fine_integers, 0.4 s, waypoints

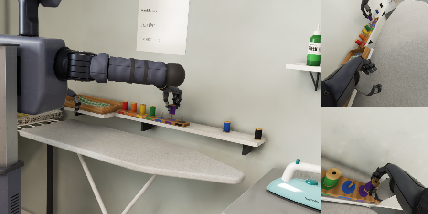R 629 -380 1050, 20 -10 -97, 88 -41 22, 25, tips 15 26 124, 24 65 125, 6 65 126, -10 43 56, -22 42 51. L 508 133 982, 5 -7 -100, -49 87 -9, 45, tips 15 -17 124, 21 -77 125, 4 -76 126, -13 -78 122, -28 -79 109. Base. Camera -1102 -988 1403, 92 35 -19, 37 -93 7
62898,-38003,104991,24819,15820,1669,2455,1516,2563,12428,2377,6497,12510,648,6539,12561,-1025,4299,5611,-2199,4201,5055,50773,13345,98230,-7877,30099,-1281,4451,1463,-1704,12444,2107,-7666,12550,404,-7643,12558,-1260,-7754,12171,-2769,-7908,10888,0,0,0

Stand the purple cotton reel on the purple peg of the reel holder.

62903,-37992,103263,24829,15812,1672,990,1605,3673,12233,2278,6099,12415,649,5947,12362,-1060,4245,5597,-2161,4202,5043,50785,13356,98219,-7878,30101,-1282,4484,1482,-1719,12445,2101,-7616,12548,408,-7619,12553,-1256,-7759,12167,-2764,-7873,10886,0,0,1
